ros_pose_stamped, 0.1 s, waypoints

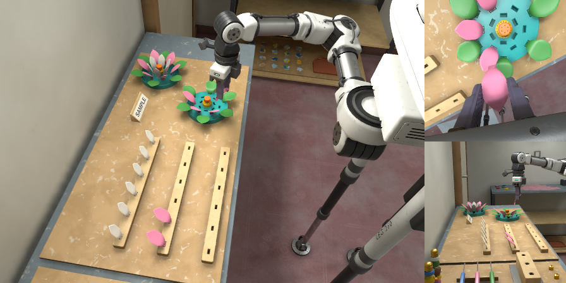R 600 -206 952, 0 0 -100, -30 -95 0, 33. Base. Camera 534 580 1652, 7 -63 -77, -99 -16 4
pose: {position: {x: 0.6005, y: -0.2063, z: 0.9517}, orientation: {x: -0.988, y: 0.152, z: -0.002, w: 0.001}}
gripper: {position: 0.0332}
base: {forward: 0.0000, left: 0.0000, turn_left: 0.000}

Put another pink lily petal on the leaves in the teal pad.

pose: {position: {x: 0.5859, y: -0.2564, z: 0.9272}, orientation: {x: -1.000, y: 0.003, z: 0.001, w: 0.003}}
gripper: {position: 0.0311}
base: {forward: -0.0001, left: -0.0003, turn_left: 0.001}
